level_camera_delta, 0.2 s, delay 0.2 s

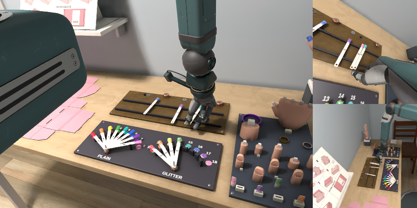R 87 442 504, -28 92 -28, 64 40 66, 0, tips 50 45 118, 20 45 120, 5 40 63. Base. Camera 1273, -5 56 83, 100 9 0

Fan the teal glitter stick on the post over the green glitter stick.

R501514501500500500500t499501500i500499499m500500500 B500500500
